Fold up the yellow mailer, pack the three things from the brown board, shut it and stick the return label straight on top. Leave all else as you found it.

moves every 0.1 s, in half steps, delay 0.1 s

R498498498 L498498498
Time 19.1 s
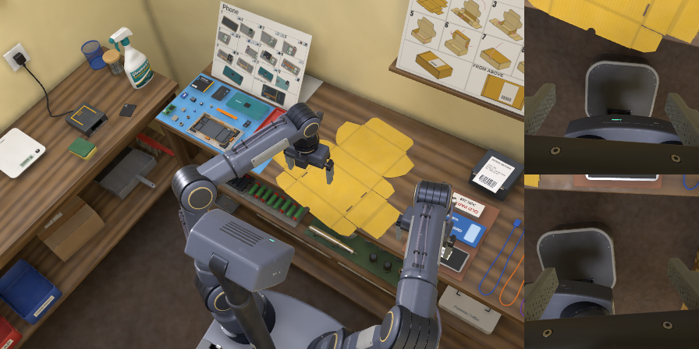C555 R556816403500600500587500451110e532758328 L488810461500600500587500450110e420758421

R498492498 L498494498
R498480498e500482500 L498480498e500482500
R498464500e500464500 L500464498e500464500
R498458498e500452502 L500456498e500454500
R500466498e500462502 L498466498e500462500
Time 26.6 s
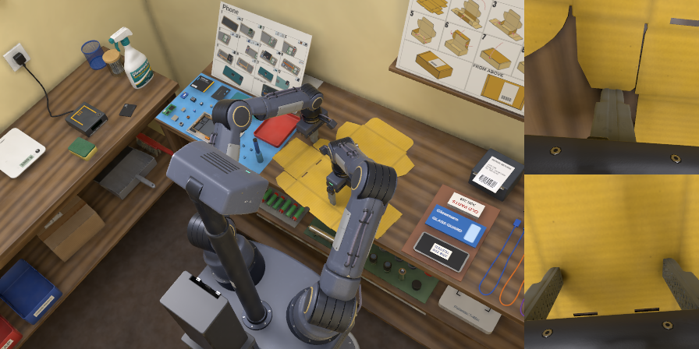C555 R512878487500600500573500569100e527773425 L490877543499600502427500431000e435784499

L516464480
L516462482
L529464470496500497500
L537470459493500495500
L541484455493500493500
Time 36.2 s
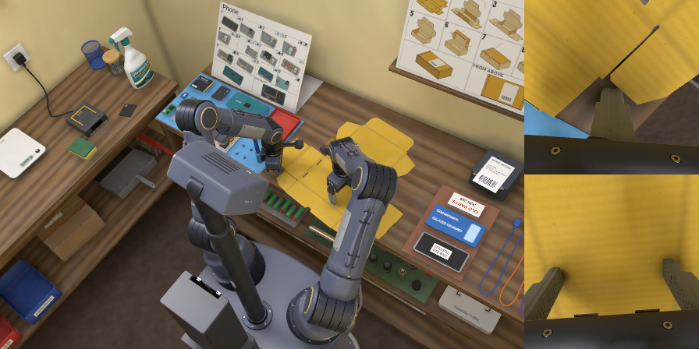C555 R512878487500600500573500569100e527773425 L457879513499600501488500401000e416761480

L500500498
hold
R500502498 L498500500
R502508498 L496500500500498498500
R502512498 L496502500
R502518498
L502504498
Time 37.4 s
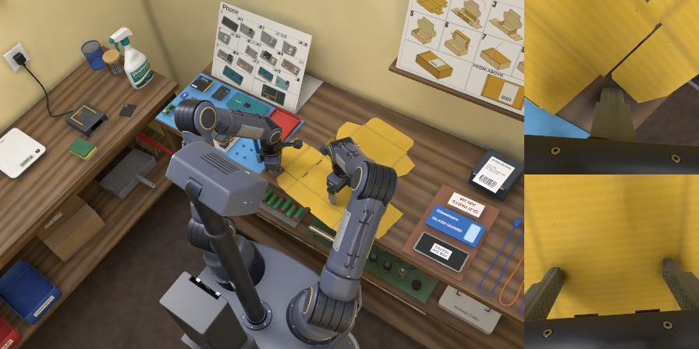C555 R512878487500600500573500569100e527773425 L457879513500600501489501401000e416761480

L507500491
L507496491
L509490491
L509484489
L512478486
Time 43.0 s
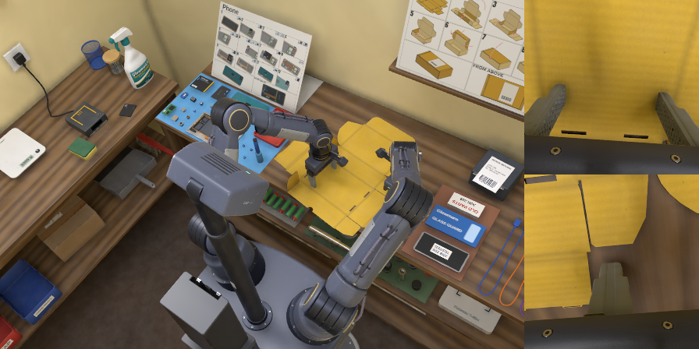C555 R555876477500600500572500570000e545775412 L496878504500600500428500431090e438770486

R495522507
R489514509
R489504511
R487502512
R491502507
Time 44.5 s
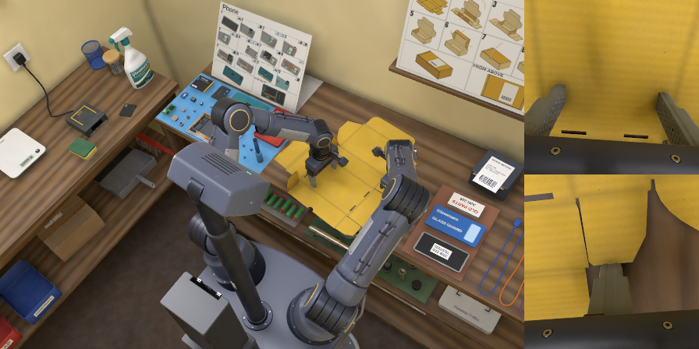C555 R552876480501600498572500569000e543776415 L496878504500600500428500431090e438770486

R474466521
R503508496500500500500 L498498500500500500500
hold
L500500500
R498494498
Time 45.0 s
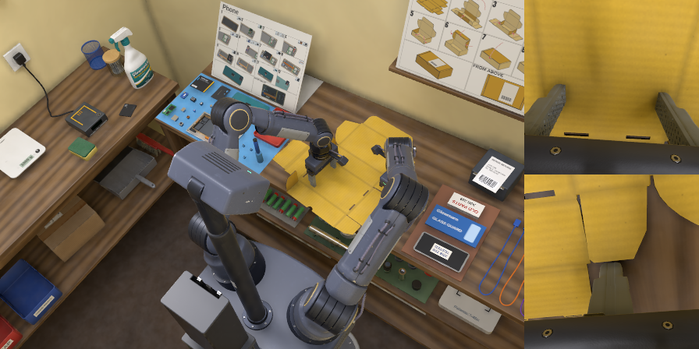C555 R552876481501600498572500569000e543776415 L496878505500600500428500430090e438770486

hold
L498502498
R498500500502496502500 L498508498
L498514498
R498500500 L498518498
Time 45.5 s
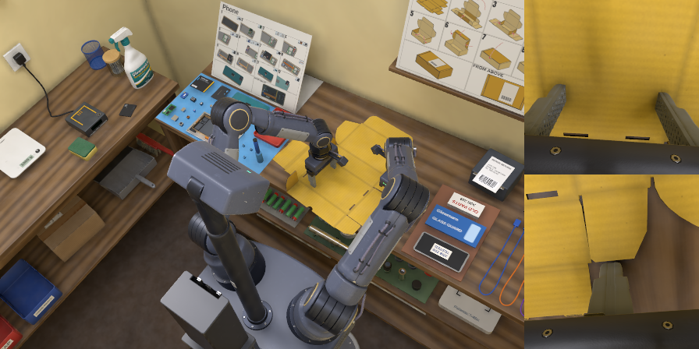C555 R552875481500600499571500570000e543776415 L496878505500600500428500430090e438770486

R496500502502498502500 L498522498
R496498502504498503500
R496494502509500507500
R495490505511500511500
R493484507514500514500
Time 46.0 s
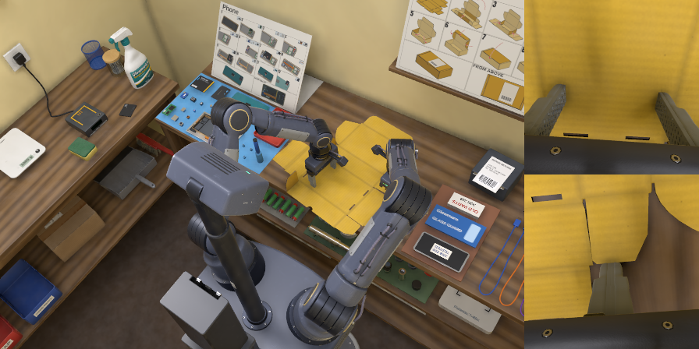C555 R551874481496600505570500571000e546776412 L496878505500600500428500430090e438770486

R491480509516500516500
R487476512516500516500
R480476517514500514500
R473474527509500509500
R468478536
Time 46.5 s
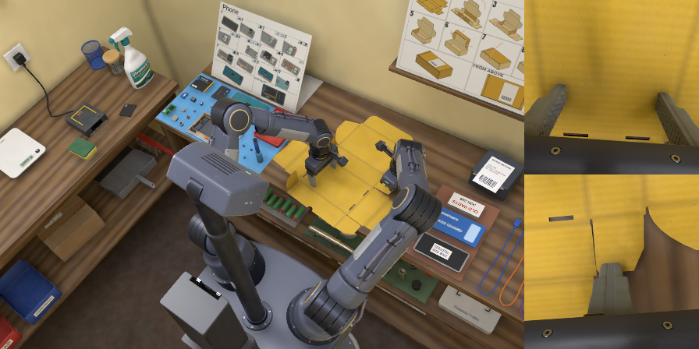C555 R548869485484597516570500571000e549775407 L496878505500600500428500430090e438770486

R461486543498500496500
R455498546493500493500
R455510542489500489500
R460522537489500489500
R467528530491500491500
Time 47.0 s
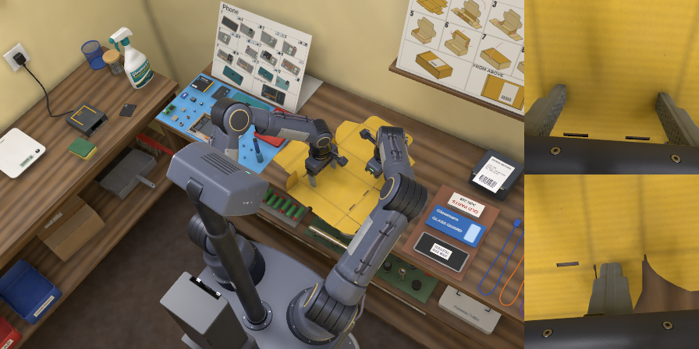C555 R537869496490599510570500571000e541778419 L496878505500600500428500430090e438770486

R478534521493500493500
R487532512
R495528507
R498520502
hold
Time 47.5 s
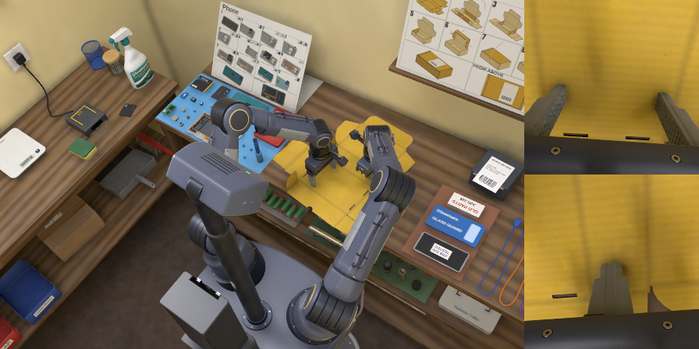C555 R534877500493599507570500571000e538782426 L496878505500600500428500430090e438770486

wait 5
R500500498
hold
hold
hold
R513486488498500496500
R525476475495500495500
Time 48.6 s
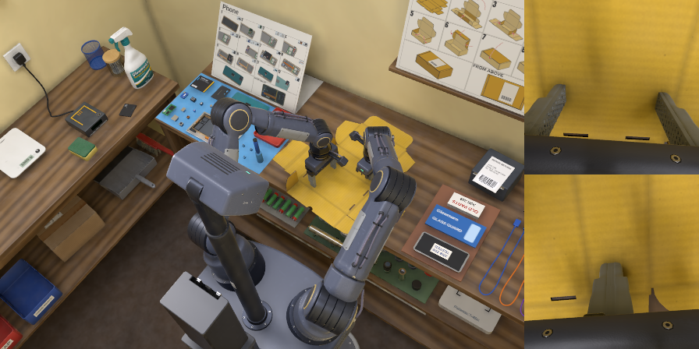C555 R534877499493600507570500571000e538782426 L496878505500600500428500430090e438770486

R543474458495500495500
R554482445496500497500
R565488436495500495500
R565494436493500495500
R555502443493500495500
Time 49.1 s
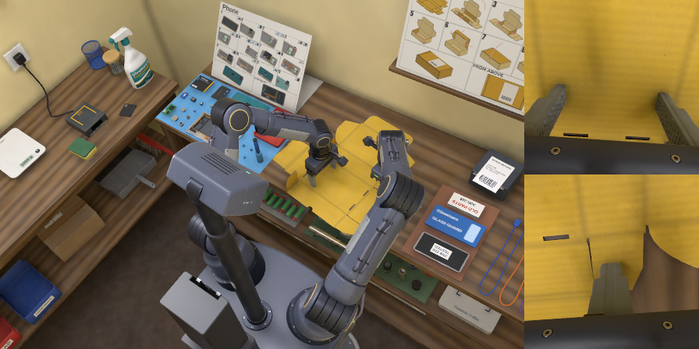C555 R547872487498600503570499571000e541777418 L496878505500600500428500430090e438770486

R547510452495500495500
R527518471498500496500
R512524486
R500526500
R495522505
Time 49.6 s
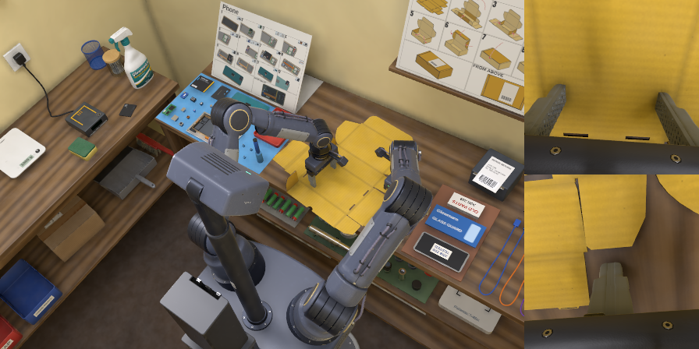C555 R555876479500600500570499571000e545776413 L496878505500600500428500430090e438770486

R489514509
R489506509
R489502511
R487502510
R489502509
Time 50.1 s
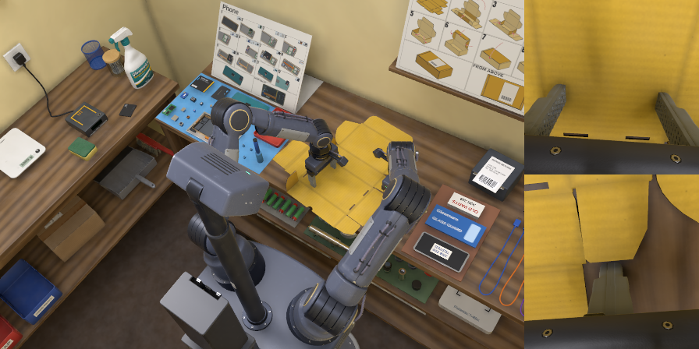C555 R553879481501600500570499571000e544778416 L496878505500600500428500430090e438770486

R491502507
R493502505
hold
hold
R496500502512500513500
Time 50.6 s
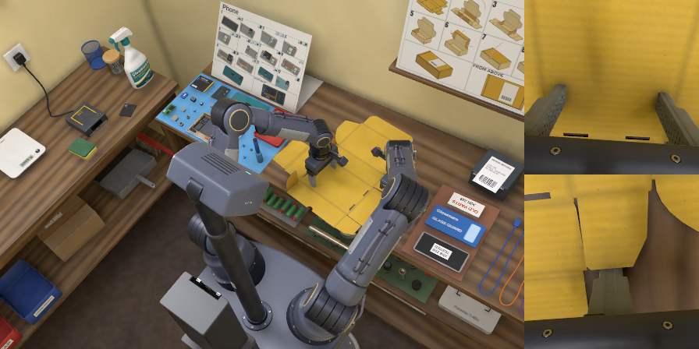C555 R552879482501600500570499571000e544778416 L496878505500600500428500430090e438770486

R494496503521500524500
R493486505528500529500
R489478509527500527500
R486470514523500521500
R480464519518500516500
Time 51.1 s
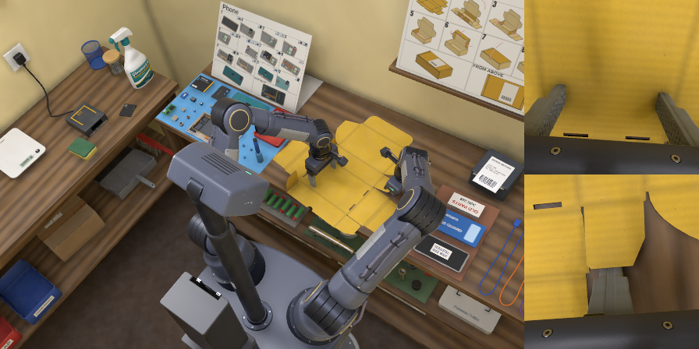C555 R551875483480596520570500571000e553779405 L496878505500600500428500430090e438770486

R471462526507500507500
R464466533498500498500
R457474542489500489500
R455486544484500484500
R453504544484500482500
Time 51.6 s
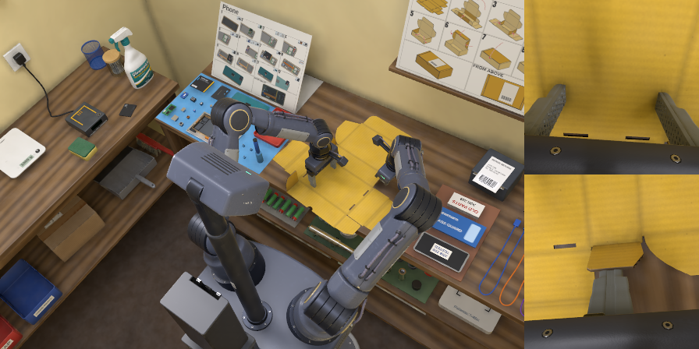C555 R542868492482597517570500571000e547777412 L496878505500600500428500430090e438770486

R457520542484500482500
R468534532486500486500
R475540523491500491500
R487536512
R495526505500500498500
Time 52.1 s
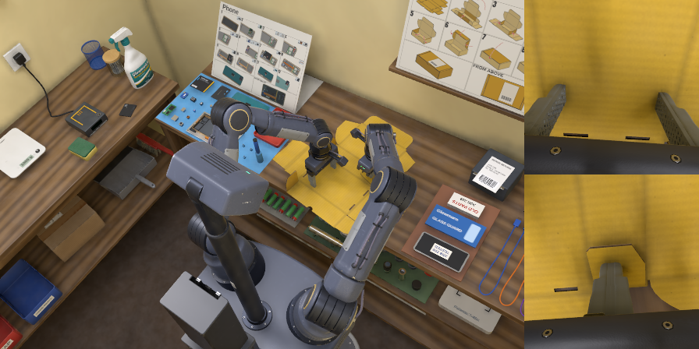C555 R534875500492599507570500571000e538782426 L496878505500600500428500430090e438770486

R498512500
hold
hold
R486492484500500502500
R470482465502500504500
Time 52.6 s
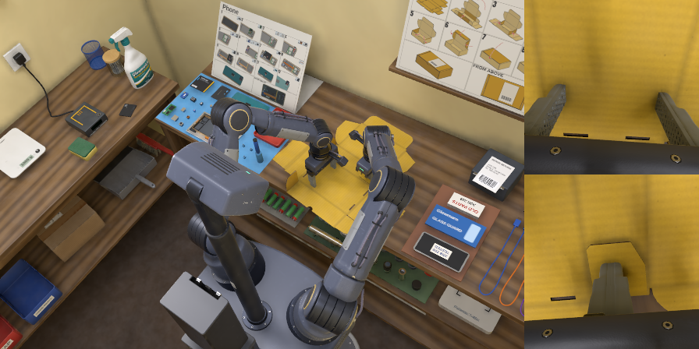C555 R533876499493599507570500571000e538781426 L496878505500600500428500430090e438770486

R459472441507500507500
R456472423511500511500
R460474404512500513500
R465478393512500513500
R474484388511500511500
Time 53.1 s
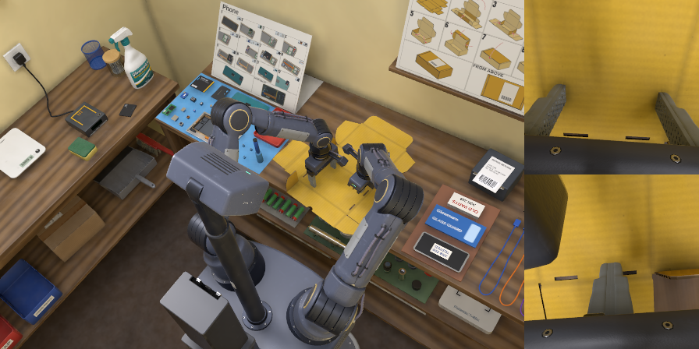C555 R523870479485597516570499571000e540767406 L496878505500600500428500430090e438770486

R482492381512500513500
R490498384510500513500
R495502390510500513500
R496508404510500513500
R497518422512500513500
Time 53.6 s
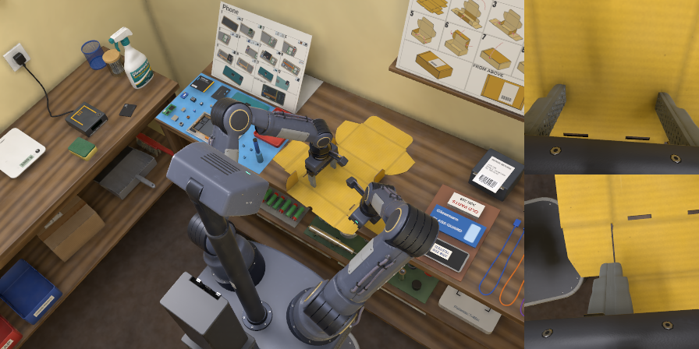C555 R520869453476594525571499571000e542760385 L496878505500600500428500430090e438770486

R496528454507498509500
R496534480505498505500
R496536498
R494538503
R493532507
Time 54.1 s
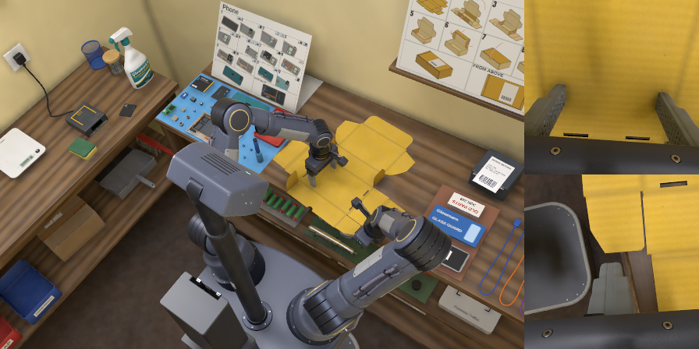C555 R519878445470591530570500571000e548764380 L496878505500600500428500430090e438770486

R491526509
R489516511
R487506512
R491492507
R496482502
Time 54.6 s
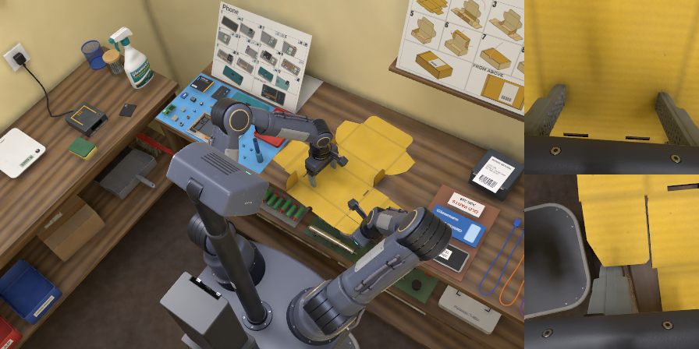C555 R517881447470591530570500571000e548766385 L496878505500600500428500430090e438770486

R495472505
R493466507
R488462516498500496500
R483460524493500491500
R476462535488500487500
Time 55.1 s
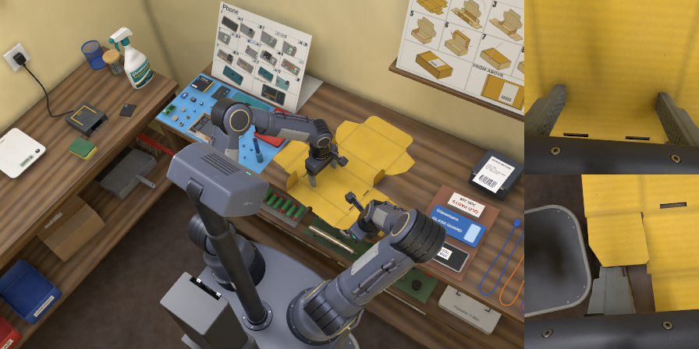C555 R515874449472592528570499571000e545762383 L496878505500600500428500430090e438770486

R471464544486500488500
R464474549484500486500
R460486553484502484500
R460506553484500482500
R463522547484500482500
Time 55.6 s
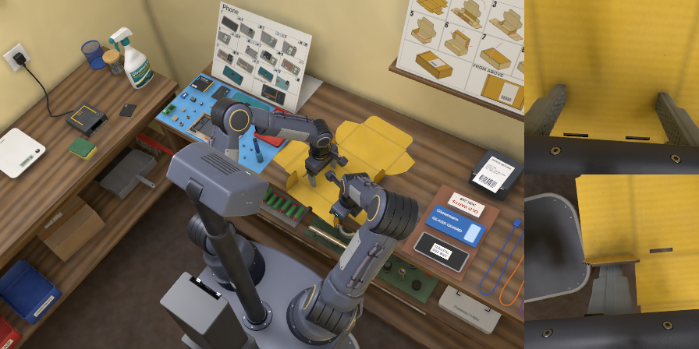C555 R506868462486598515570500571000e531758398 L496878505500600500428500430090e438770486

R470534536486500486500
R479540525491500491500
R490534513
R495526505
hold
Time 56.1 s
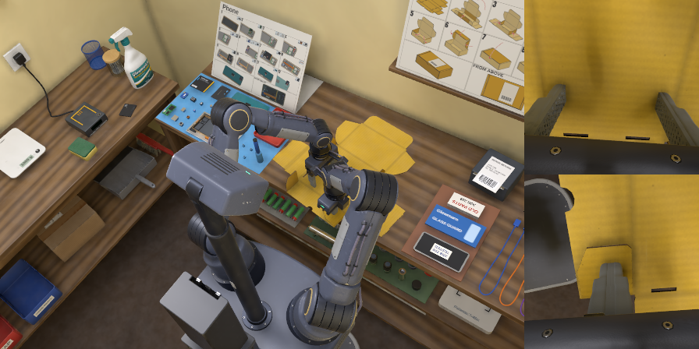C555 R501877468493599507570500571000e525762413 L496878505500600500428500430090e438770486

R500506498
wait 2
R500502498
R502498496500500500540
R501492490500500500540
R500488484498500498540
R509484477491500491540
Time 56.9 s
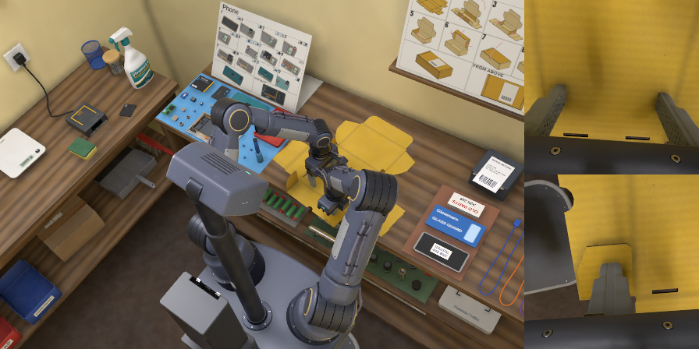C555 R502876467493599508570500571000e525761411 L496878505500600500428500430090e438770486

R519480474486500484540
R525480473488500487540
R525482473493500495540
R518490482498500500540
R507494493500500500531
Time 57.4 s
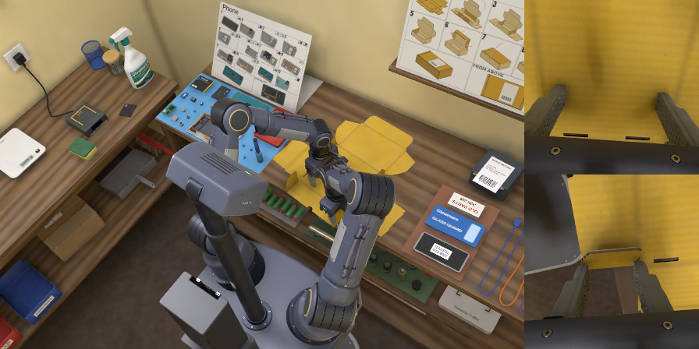C555 R506872461500600500570500571051e524759408 L496878505500600500428500430090e438770486

hold
R500500500500500500489
hold
hold
hold
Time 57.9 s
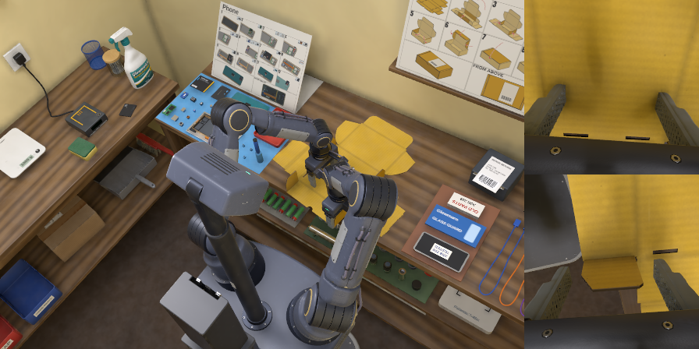C555 R507871460500600500570500571082e524759407 L496878505500600500428500430090e438770486

hold
hold
hold
R504498503
R509498509
R509496511
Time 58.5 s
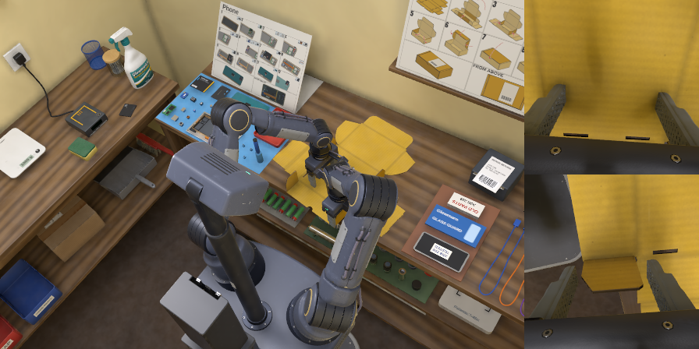C555 R507871461500600500570500571069e524759407 L496878505500600500428500430090e438770486

R509492509
R511486511
R516480514
R521476522
R527474527
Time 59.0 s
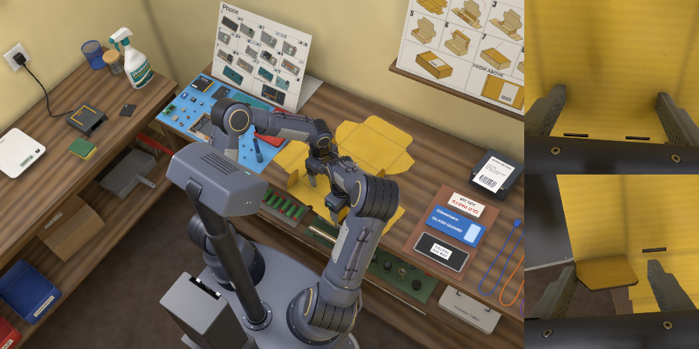C555 R510868463500600499570501571070e526759406 L496878505500600500429500430090e438770486

R532476532
R534480534
R537492538
R539502540
R541514539
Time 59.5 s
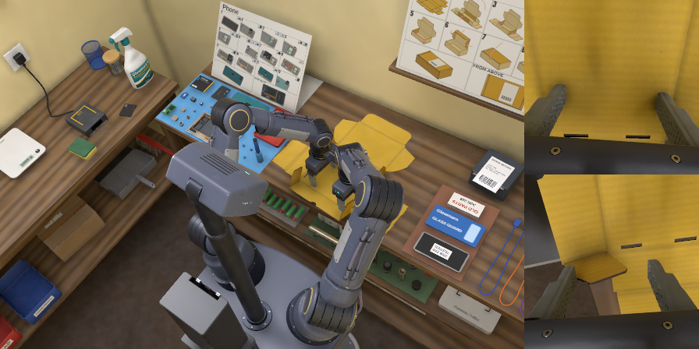C555 R517862470498600498570502571071e528761408 L496878505500600500429500430090e438770486

R539524536
R531528526
R522528517 L496516497
L498490498
L498456500500502500462
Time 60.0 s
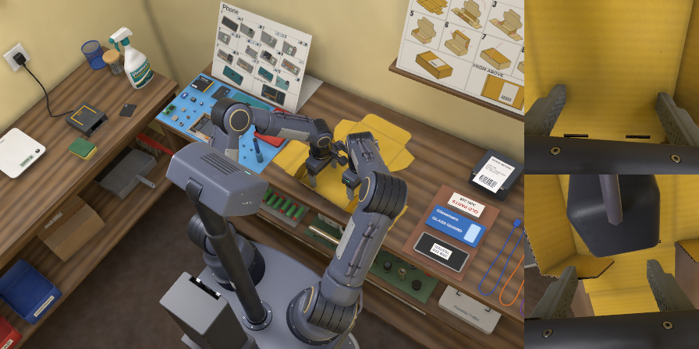C555 R523862478498600498570503571068e530764411 L496878505500600500429500430090e438770486

L502416500
L503398496
L500410480
L491436459
L480464434
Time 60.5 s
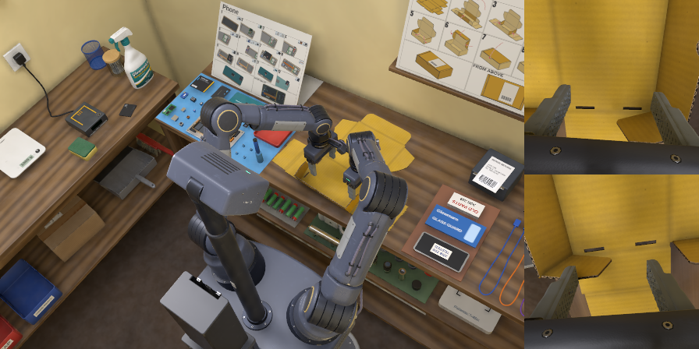C555 R524862478498600499571502571068e530764411 L496859503500600500428500430066e430762479

L470488421
L473512431500498500500
L482528452500496500500
R502524496 L491546475
L497560490500498500463
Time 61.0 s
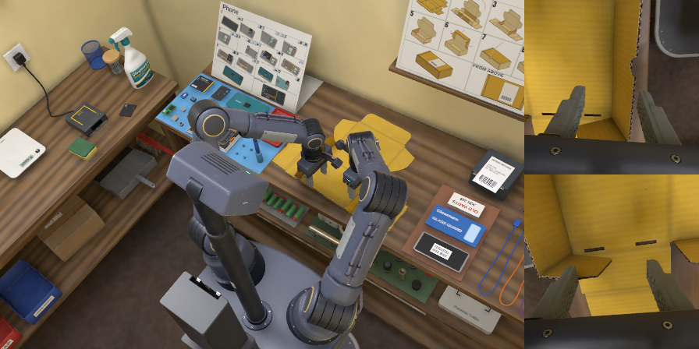C555 R524862478498600499571502571068e530764411 L490860487500600501429501429052e427758474

L500568498
L500568500
L500556500
L500540500
L500522498
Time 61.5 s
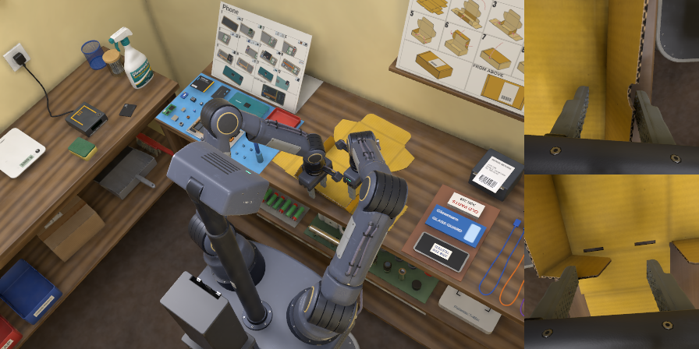C555 R524862478498600499571502571068e530764411 L490875487500600500430500429030e435763479

hold
R497518494
L498502498498500500492
L498500498498500500492
L498500498500500500495
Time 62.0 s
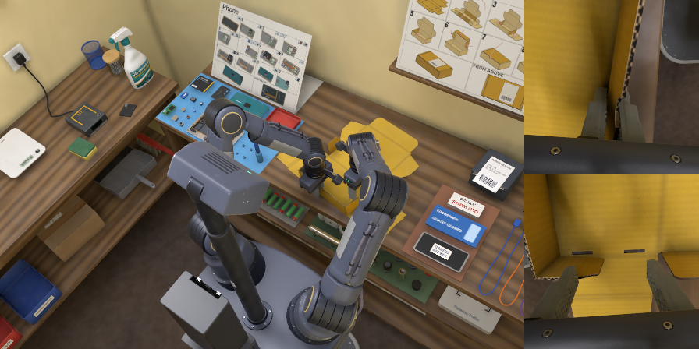C555 R524864478499600499570501571068e530764412 L490877487501600500430501429004e435763479

hold
L500500500
L502510502
L502520502
L502522502
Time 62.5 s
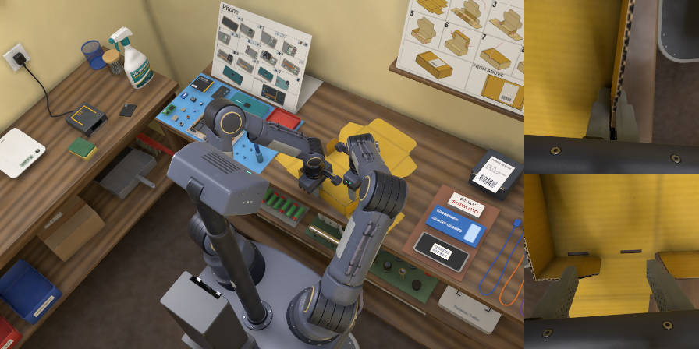C555 R524864478500600500570500571068e530764412 L490877487501600500428501430003e435763479

hold
hold
R500486498500502500500
R507468505
R531460526502504498500 L500522500
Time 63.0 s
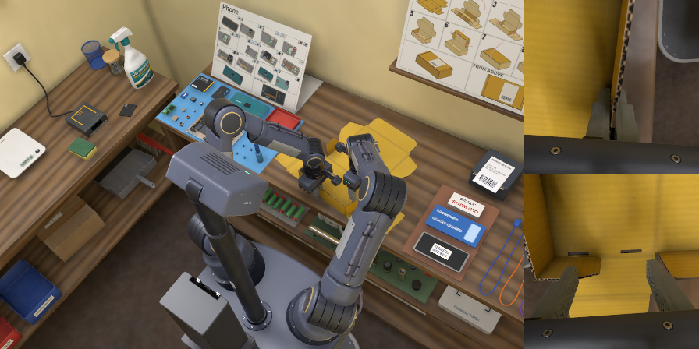C555 R524862478500600500571500571069e530764411 L490877487501600500428501430003e435763479

R556474546
R576498559500502500500
R578522559500502500500 L500522500498496502500
R553546540500502500500
R527560521502502500500
